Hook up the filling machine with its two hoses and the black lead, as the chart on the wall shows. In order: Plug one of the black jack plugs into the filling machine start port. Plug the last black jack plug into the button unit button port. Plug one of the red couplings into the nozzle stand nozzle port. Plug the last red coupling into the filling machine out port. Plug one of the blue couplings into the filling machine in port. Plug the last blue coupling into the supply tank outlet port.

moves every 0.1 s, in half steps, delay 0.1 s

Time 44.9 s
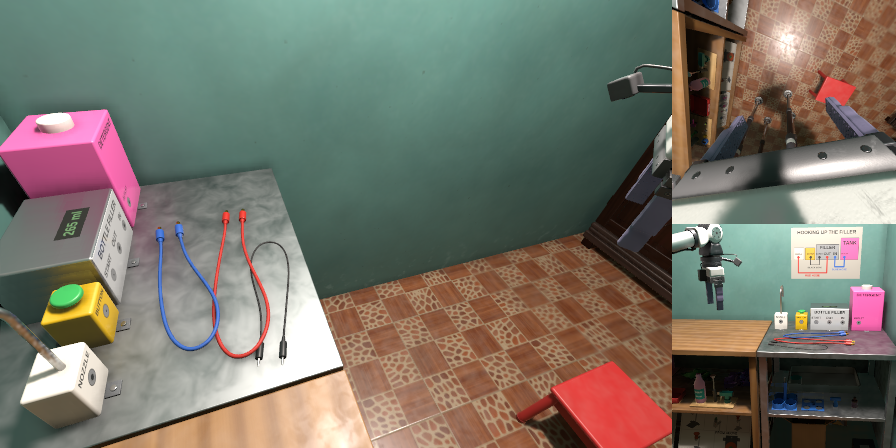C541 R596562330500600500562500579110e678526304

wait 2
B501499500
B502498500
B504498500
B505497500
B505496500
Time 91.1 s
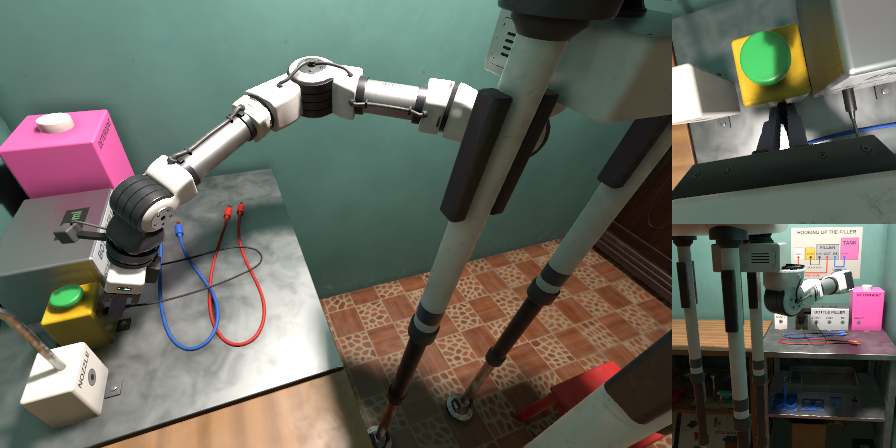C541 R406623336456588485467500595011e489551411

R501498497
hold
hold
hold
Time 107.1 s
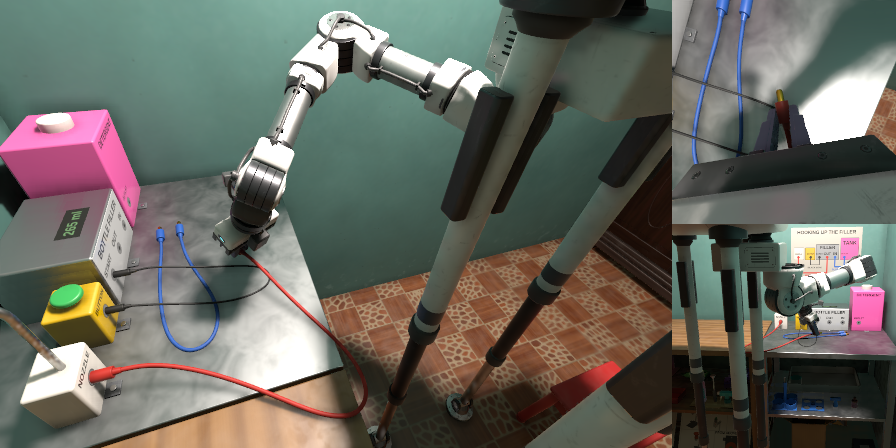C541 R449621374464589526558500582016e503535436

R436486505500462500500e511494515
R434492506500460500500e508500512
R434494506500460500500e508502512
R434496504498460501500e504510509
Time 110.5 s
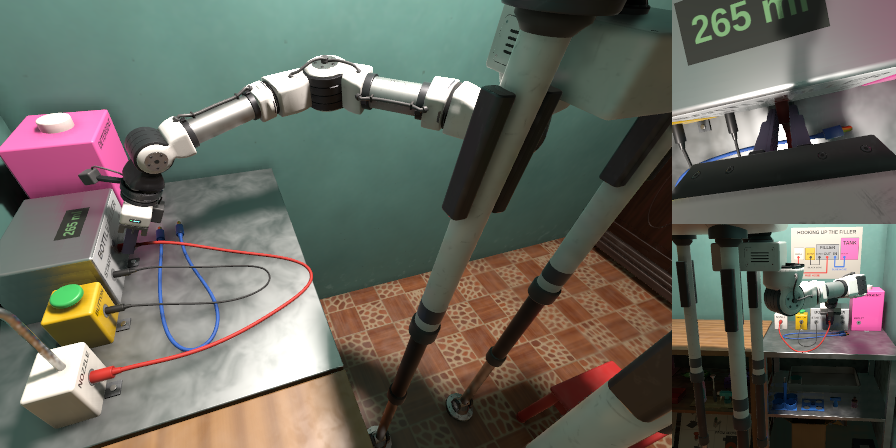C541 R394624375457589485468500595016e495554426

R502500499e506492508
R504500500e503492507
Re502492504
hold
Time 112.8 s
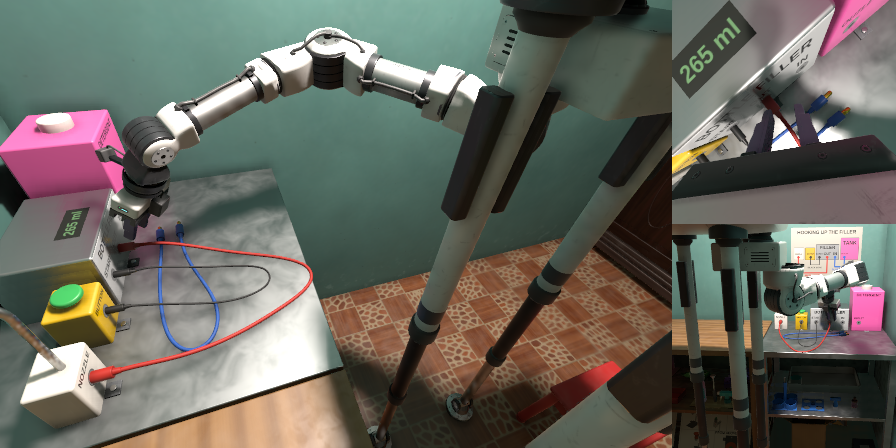C541 R399616380457590510526502596029e495541424

R505500526497564499500
R505502526497564499500
R507502525497564499500e484504465
R507502525497562499500e487504466
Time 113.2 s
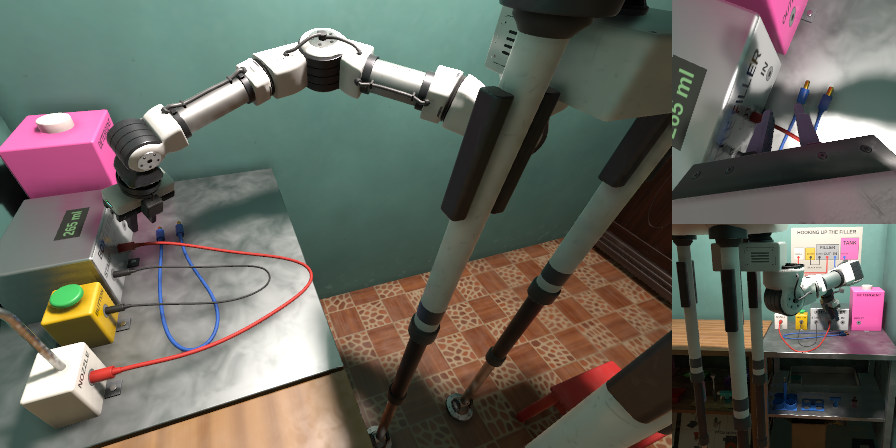C541 R400616386466591526567504574029e493542418

R505500522498558501500e491506471
R506502519498548501500e492508477
R504500514498534501500
hold
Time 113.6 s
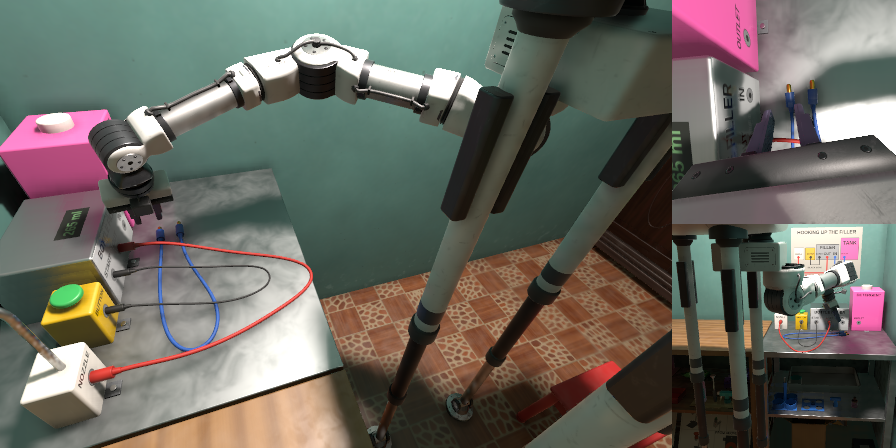C541 R401616390478591535590505544029e491543413

R501502502500506500500
hold
R500500500
hold
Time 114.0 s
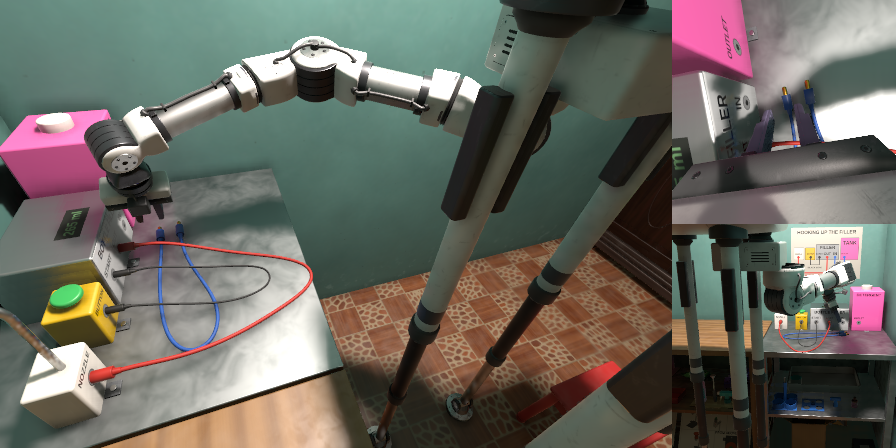C541 R402616391480591536592505539029e490543412

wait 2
R497518503
R496538506503498501500
R496556511505498502500
R494562511505498502500
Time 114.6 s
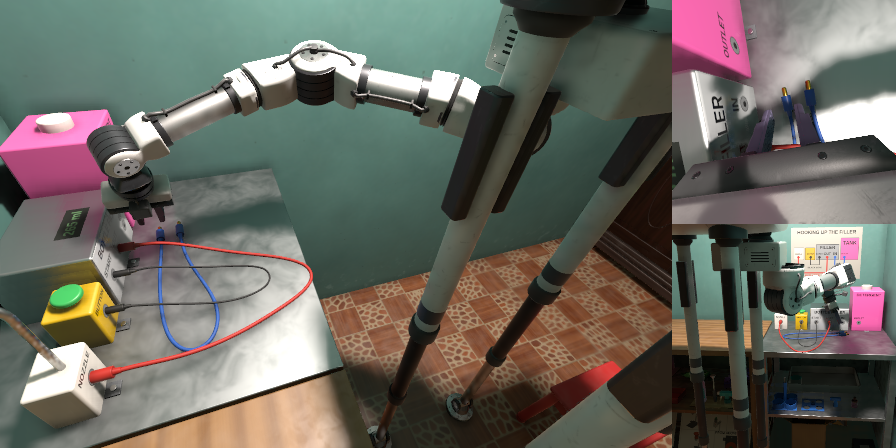C541 R401621392479591537592505540029e490547412

R496558511503500503500e493528490
R494546507503500503500
R495532504
R498526505
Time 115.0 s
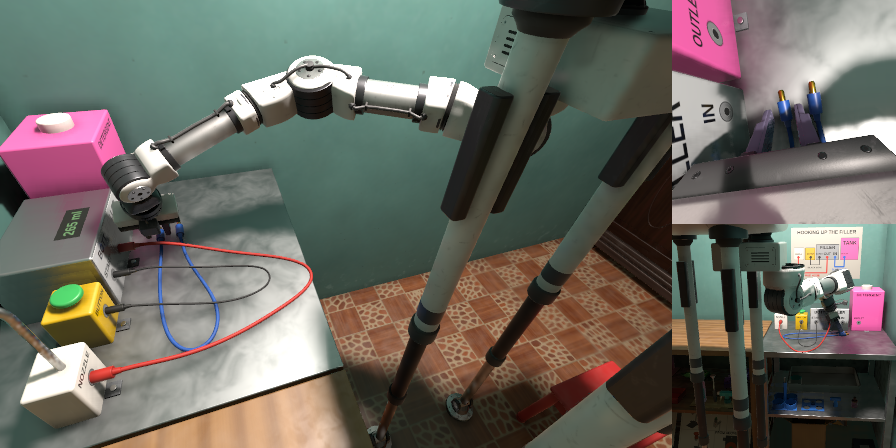C541 R400632394478589539591505540029e489553410

R500514504
hold
R499506503
R499506503500500500471
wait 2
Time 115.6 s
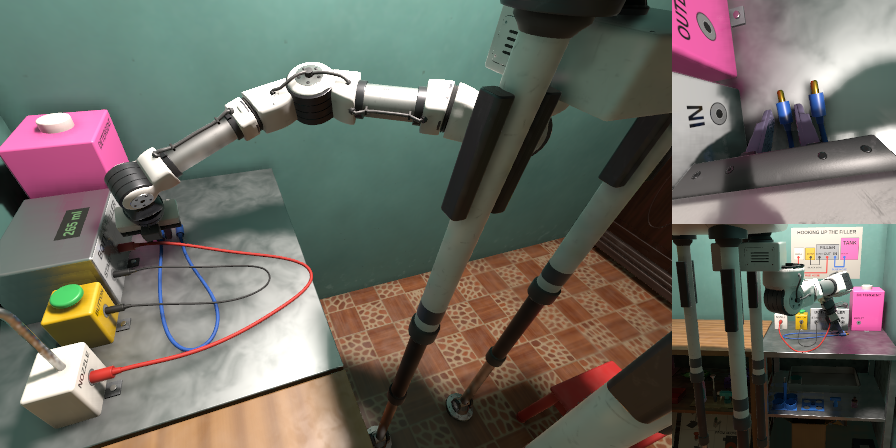C541 R400634394478589540591505540029e489554409

hold
hold
hold
hold
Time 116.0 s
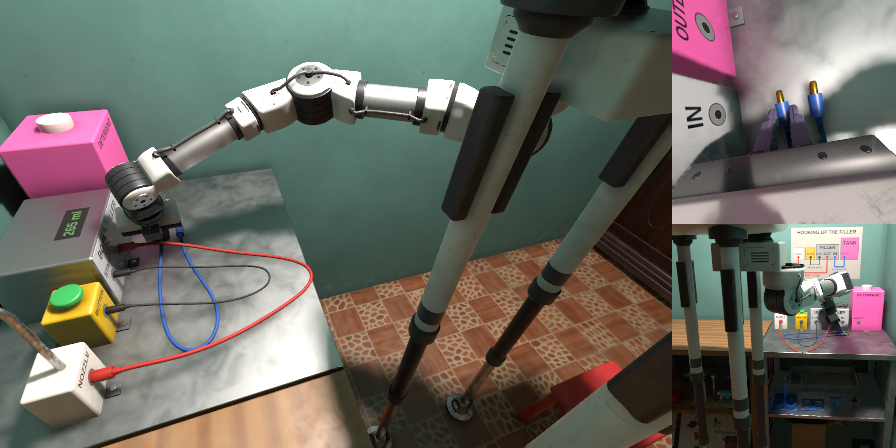C541 R400634394478589540591505540016e489554410

hold
R498490501500492500500
R498476501500482500500
R501472502499464498500
R502480499498448496500e521468552
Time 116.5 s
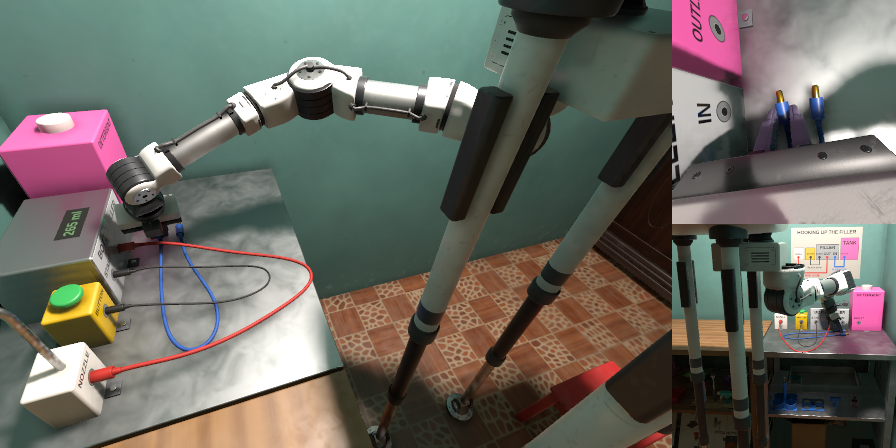C541 R400631394473589536585505552016e491551414

R503486501498438496500e524472557
R503488501498436496500e526478556
R503488501501436497500e527486554
R503488503501436497500e528488551
